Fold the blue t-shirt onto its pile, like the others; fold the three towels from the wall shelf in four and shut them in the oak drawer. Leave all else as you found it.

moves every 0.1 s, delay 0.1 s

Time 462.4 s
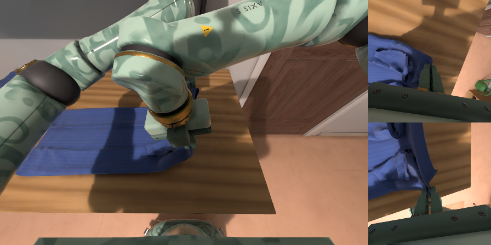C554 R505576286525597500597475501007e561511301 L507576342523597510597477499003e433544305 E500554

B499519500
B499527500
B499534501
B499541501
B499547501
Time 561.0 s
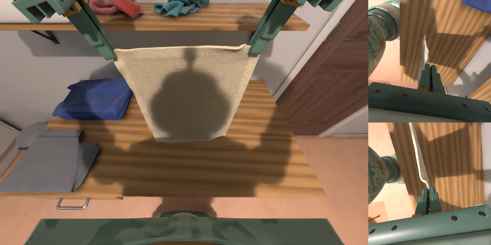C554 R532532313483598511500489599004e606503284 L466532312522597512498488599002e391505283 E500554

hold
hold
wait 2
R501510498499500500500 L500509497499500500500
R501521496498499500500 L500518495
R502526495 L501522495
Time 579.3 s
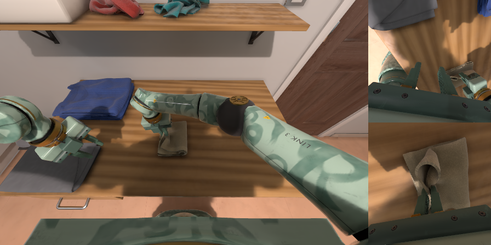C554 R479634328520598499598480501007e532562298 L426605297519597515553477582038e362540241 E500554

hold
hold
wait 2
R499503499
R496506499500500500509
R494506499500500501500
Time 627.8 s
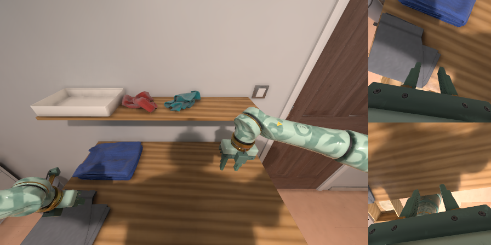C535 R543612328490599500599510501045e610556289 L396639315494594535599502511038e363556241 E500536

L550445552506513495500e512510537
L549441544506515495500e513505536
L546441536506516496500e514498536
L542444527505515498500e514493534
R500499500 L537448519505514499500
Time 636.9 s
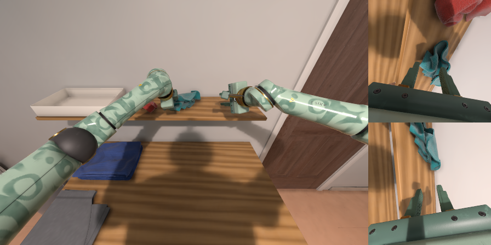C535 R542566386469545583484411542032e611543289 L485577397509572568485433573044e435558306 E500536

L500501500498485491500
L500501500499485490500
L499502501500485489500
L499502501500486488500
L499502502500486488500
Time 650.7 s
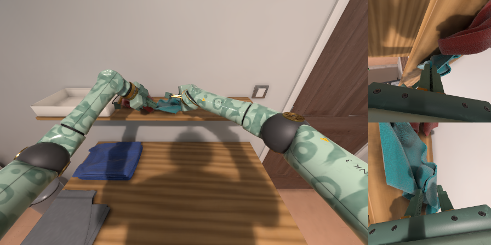C535 R495578410474545585487411543032e557549308 L465577393550570550475456586002e417566301 E500536

R498498507
hold
hold
R500500499500500500468
R500500500
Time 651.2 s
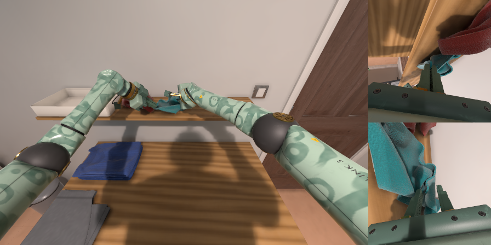C535 R494577412474545585487411543032e551549307 L465577393551570550475456586002e417566301 E500536

hold
R500499499
R500498498
R502495497499500500500
R505491495498500499500
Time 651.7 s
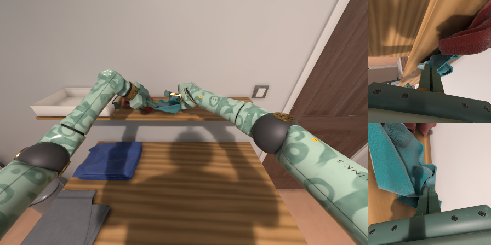C535 R494577412474545585486411543002e551549307 L465577393551570550475456586002e417566301 E500536

R506489494498500499500
R506489493498500499500
R506489493498500500500
R505491494498500500500
R503494496
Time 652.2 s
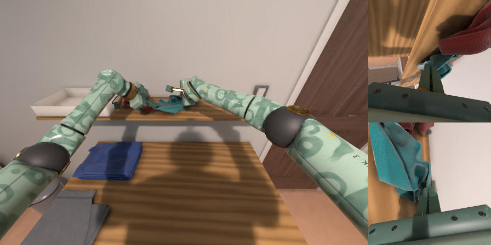C535 R498572409475549584486413547002e557545308 L465577393551570550475456586002e417566301 E500536

R500497498499500500500
R500499499
hold
hold
R509491491496500502500 L503490496500501502500
R518483484492500504500 L506481493500502503500
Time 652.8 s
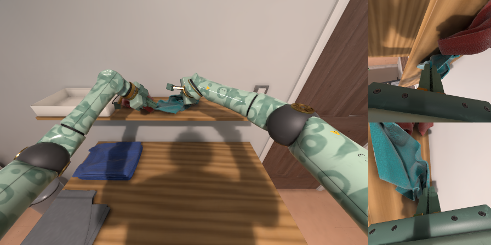C535 R498571409475550583485413548002e559544308 L465577393551570550475456586002e417566301 E500536

R524479480491500505500 L508477492499503504500
R523479480491500505500 L508478492499503504500
R522479481490500505500 L506478492499503504500
R521480481490500505500 L506478492499503504500
R522479481491500505500 L506478493499503504500
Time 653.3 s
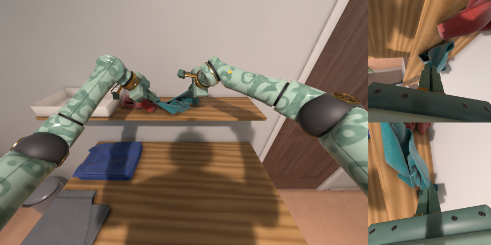C535 R509561399471560575493421561002e574536306 L468566389548574547482455588002e418559303 E500536

R522480480490500505500 L507479491499502504500
R519483477489501504500 L505481485497502504500
R515486474487502502500 L501483480495501504500
R513488472486502502500 L499484477494501504500
R512488471486502502500 L499484476494501504500
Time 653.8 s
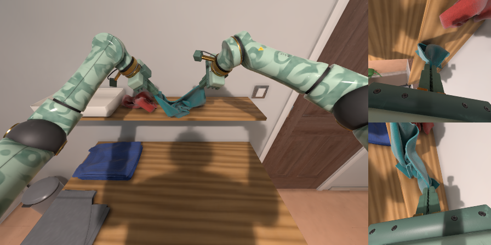C535 R519552388467571563500433575002e586529302 L471556383544579542488458590002e419551305 E500536

R514488472487501501500 L501484476494501503500
R514488472487501501500 L501484476494501504500
R513489472487502502500 L500485477494501504500
R513489471486502501500 L500486475493501504500
R509494466486501498500 L499490470492501504500
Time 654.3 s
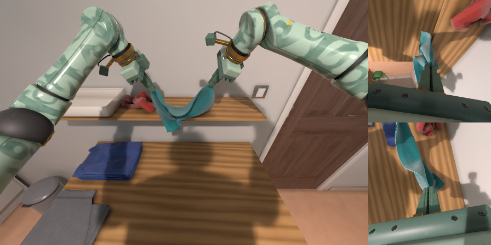C535 R526545373466582545504453588002e592522298 L471547370538586533492467594002e416543304 E500536

R506498461487500495500 L498495464492501505500
R505500459487499493500 L497498461492501505500
R505500459487499493500 L497499461492501505500
R505501459487499493500 L498499461491501506500
R505501462487499494500 L499498463491501505500
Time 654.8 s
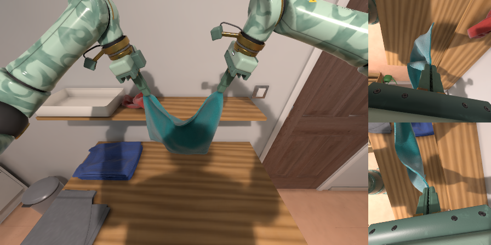C535 R530544353474593525502475597002e596516294 L470545352531593521495479598002e409535301 E500536

R503500476492499496500 L499499477
R501500490497500498500 L499500492498500501500
L500500499
L500499500499500500500
R500499500
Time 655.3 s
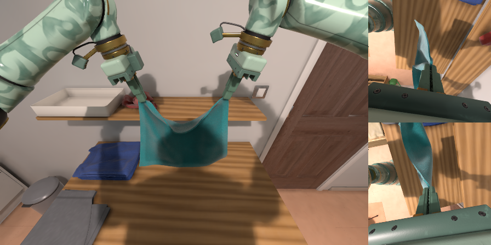C535 R532544343480597513500486599002e597513292 L469544342526596514497487599002e405530299 E500536

hold
L500500499
hold
hold
hold
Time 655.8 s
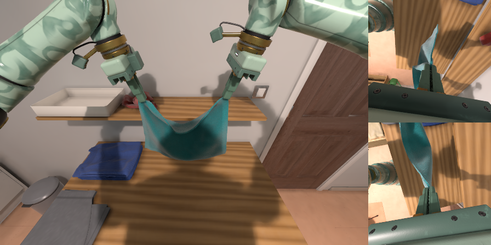C535 R532544343479597513500486599002e597513292 L469544342526596513497487599002e405530299 E500536

hold
hold
hold
hold
hold
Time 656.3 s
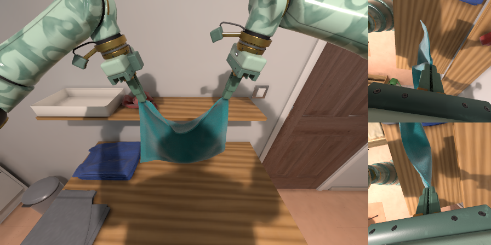C535 R532544343479597513500486599002e596513292 L469544342526596513497487599002e405530299 E500536

hold
hold
hold
hold
hold
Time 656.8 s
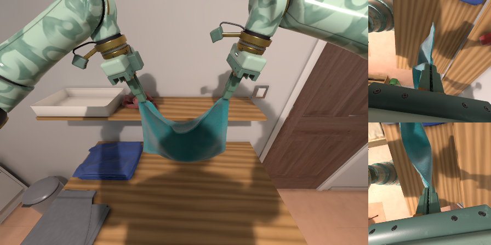C535 R532544343479597513500486599002e596513292 L469544342526596513497487599002e405530299 E500536

hold
hold
hold
hold
hold
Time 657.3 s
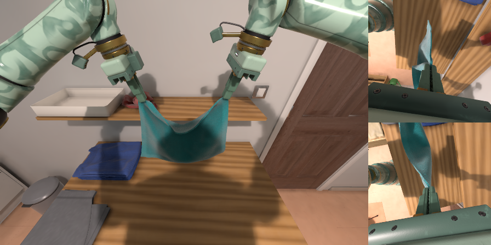C535 R532544343479597513500486599002e596513292 L469544342526596513497487599002e405530299 E500536

hold
hold
hold
hold
hold
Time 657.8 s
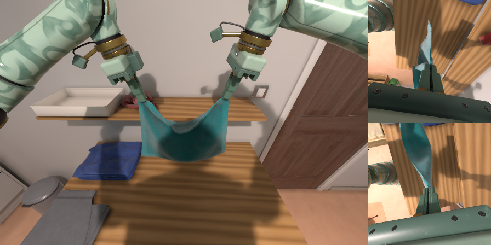C535 R532544343479597513500486599002e596513292 L469544342526596513497487599002e405530299 E500536

hold
hold
hold
hold
hold
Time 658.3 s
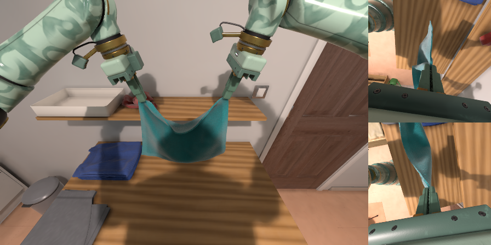C535 R532544343479597513500486599002e596513292 L469544342526596513497487599002e405530299 E500536

hold
hold
hold
hold
hold
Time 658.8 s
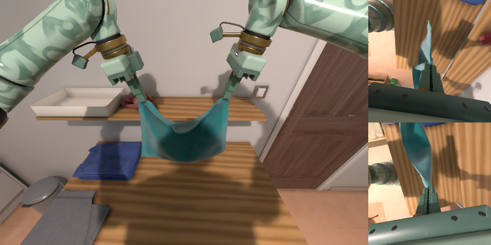C535 R532544343479597513500486599002e596513292 L469544342526596513497487599002e405530299 E500536

hold
hold
hold
hold
hold
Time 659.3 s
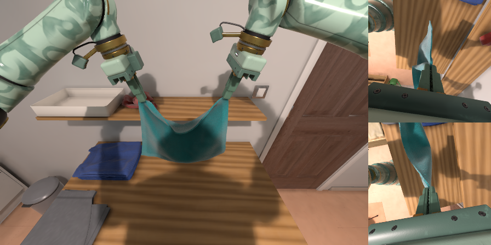C535 R532544343479597513500486599002e596513292 L469544342526596513497487599002e405530299 E500536

hold
hold
hold
hold
hold
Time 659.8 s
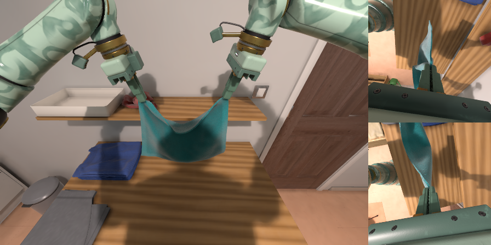C535 R532544343479597513500486599002e596513292 L469544342526596513497487599002e405530299 E500536

hold
hold
R509506494 L500505494
R518512490 L500511490
R523514488 L501514488
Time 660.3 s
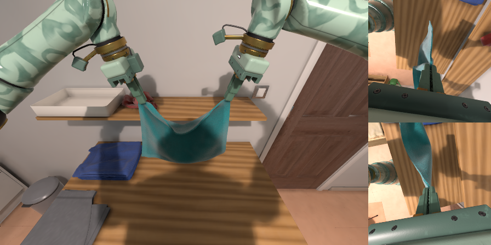C535 R534546341480597514500486599002e599513291 L469546340526596513497487599002e405531298 E500536

R523513488 L501514487
R522514488 L500513487
R522514488 L499514488e494513498
R522514488 L499514488
R521513489 L500513489
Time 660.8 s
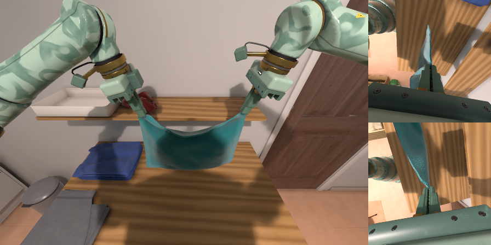C535 R546554335479597514500486599002e611519285 L469554334526596514497487599002e401537297 E500536

R512507493 L500507493
R504502497 L500502497
hold
hold
hold
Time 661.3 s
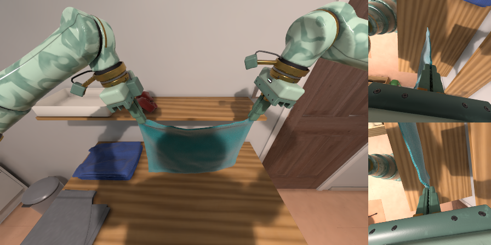C535 R551557333479597513500486599002e616522281 L469557332526596513496487599002e399539296 E500536

L500499499
hold
R499502500e499505502 L499502500e498499499
R499508500e500511503 L500508500e496499498
R500515500e500516503 L500514500e494502497
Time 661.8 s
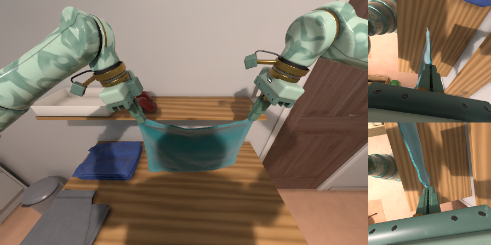C535 R551557333479597513500486599002e616522281 L469557332526596513497487599002e398538296 E500536

R501519500e501521503 L500519500e494508498
R501524500499500500500e502524503 L500525500e495513499
R500521500e501521503 L500521500e496513500
R500519500e501521503 L499519500e497514501
R500519499e501521503 L500519499e497515501
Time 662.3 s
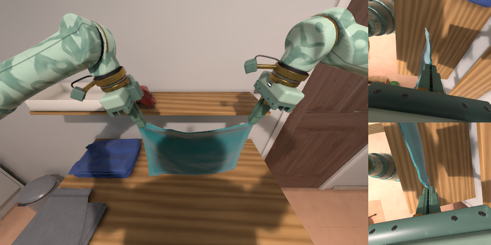C535 R551559331479597512500487599002e616523280 L469559330526596513497487599002e396534293 E500536

R500520499e502521503 L500520499e497515502
R500517500e501519503 L500517499e498514502
R500518500e501520503 L500517500499500500500e498515502
R500521500e502523503 L500521500e498517502
R500520500e502522503 L500520500e497517502
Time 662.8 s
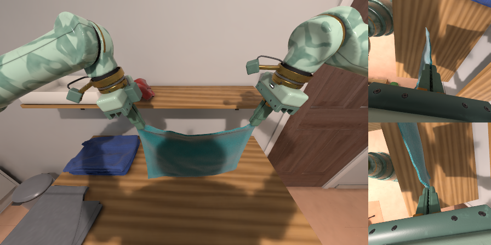C535 R551559328479597513500487599002e617524279 L469559327526596513497488599002e394531291 E500536

R500519499e501522504 L500519499e497517502
R500520499e502523504 L499520499e497518503
R500522499e502524504 L499522499e497519503
R500522499e502525505 L500521499e498519504
R500520499e502523505 L501520499e497517503
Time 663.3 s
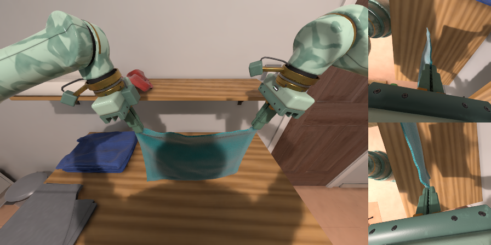C535 R551559324479597513500487599002e618525277 L469559323526596513497488599002e393529288 E500536

R500516499e502519504 L500516499e497513502
R500513499e501517503 L499513499e497511502
R500509498e501516504 L500509498e498509502
Re500510503 L500504498500500500500e499505501
L500499499e499498499
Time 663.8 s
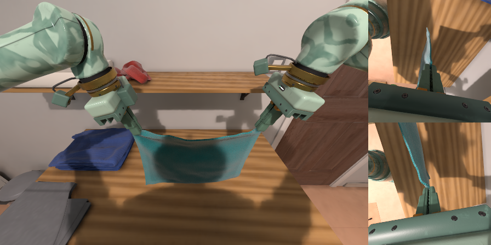C535 R551556320479597513500487599002e619526275 L469556319526596513497488599002e392527286 E500536

Le499499499
hold
hold
R500501500500500500500
hold
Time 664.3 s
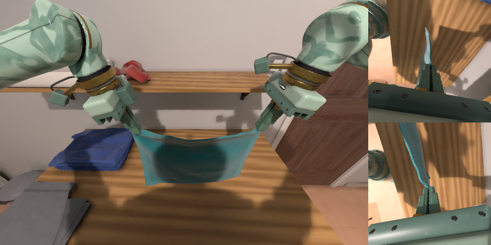C535 R551556320479597513500487599002e619526276 L469556319526596513496487599002e391526286 E500536

hold
E500514
E500538
E500563
E500572
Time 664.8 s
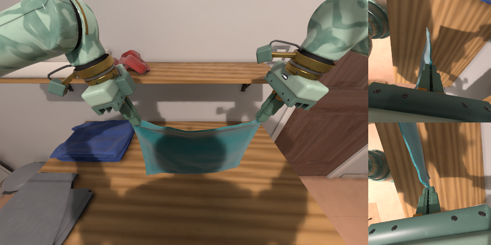C540 R551554321479597513500487599002e619525276 L469554320526596513496487599002e392525287 E500541

E500558
hold
hold
hold
hold
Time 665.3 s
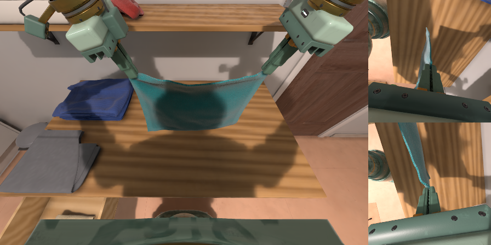C554 R551549324479597513500487599002e619520279 L469549323526596513497487599002e392520290 E500554

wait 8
R500509492 L500509493
R501518486 L500518486
R502521484 L500521483
R502521484 L499521483501501500500
R501521484500500500500 L499521484
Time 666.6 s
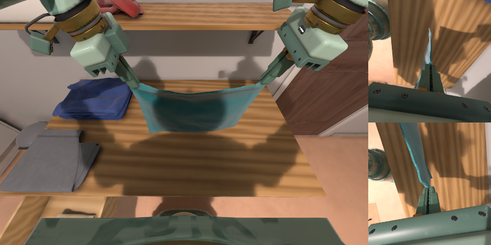C554 R551556319479597513500487599002e622524277 L469556318526596513496487599002e389523289 E500554

R501521484 L499521484
R501521484 L500521484
R501521486 L500520485
R501519495 L499518495
R501517505 L500517506
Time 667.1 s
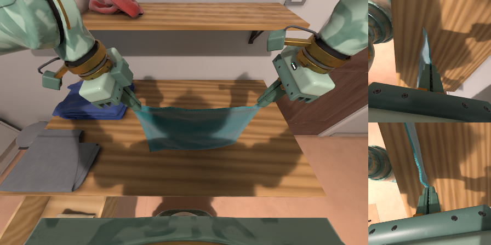C554 R552568311479597513500486599002e626530272 L469567310526595514497486599002e386529287 E500554

R500516511 L500517511
R500516513 L500516512
R500513515 L499513514
R500511517 L499511517
R499510518 L500510518
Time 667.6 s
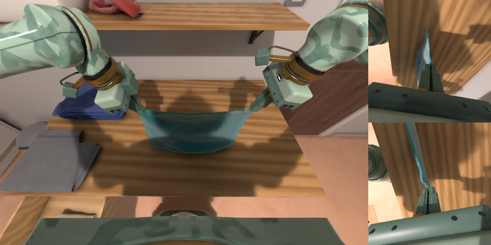C554 R552576317479597513500487599002e625533274 L469576316526596514497486599002e386536288 E500554

R500509519 L500510518
R500510519 L500510518
R500511518 L500510519
R500514518 L499514519
R500517519500500501500 L499518518499500500500
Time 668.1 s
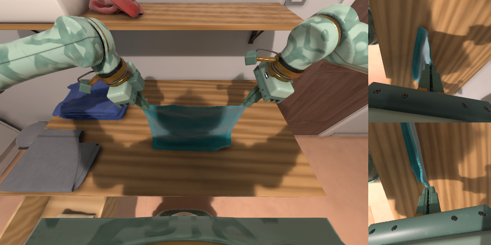C554 R552582327479597513500487599002e622536279 L469582326526596514497487599002e389540290 E500554

R500518519 L500519518
R500518518499500500500 L500519518499500501500
R500519518 L500519518499500501500
R499519518 L500519518499500500500
R500518519500500501500 L500518518499500500500
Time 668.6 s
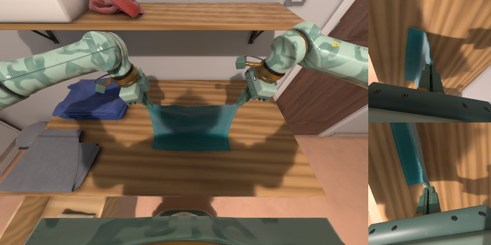C554 R552593337479597511500489599002e618540283 L469593336525596511498489599002e393546293 E500554

R500518518499500501500 L499518519499500501500
R500519518 L500519519499500501500
R500520519499500500500 L500519518499500501500
R500519519 L500518518499500500500
R500517516 L499517517499500500500
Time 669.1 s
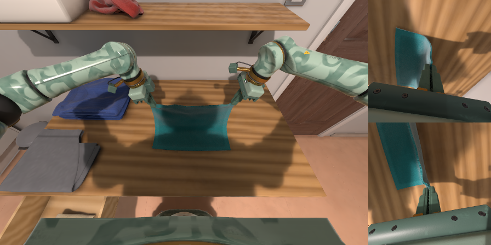C554 R551604348477597509499490600002e612545289 L469604347524597508498492600002e400552296 E500554

R500510510500500501500 L499511510
hold
hold
hold
hold
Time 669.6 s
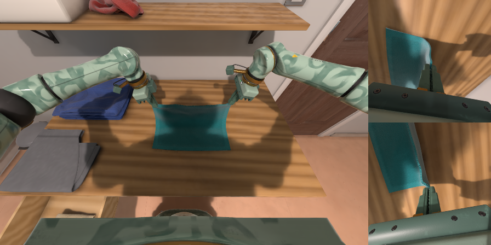C554 R551608353477597509500491600002e609548291 L469609351524597508498493600002e403555297 E500554

hold
L500499500
L500498500
hold
L500499500
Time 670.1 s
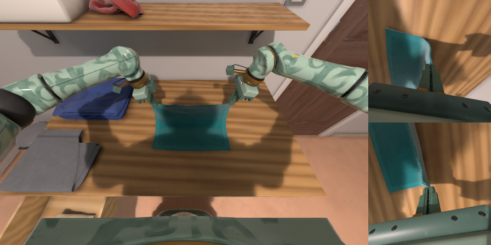C554 R551608353477597509500491600002e609548291 L469608352524597508498493600002e403555297 E500554

hold
hold
R499505489503501501500 L500506490504499501500
R499511478506501503500 L500512480509499501500
R500513473507501504500 L499513475511499501500
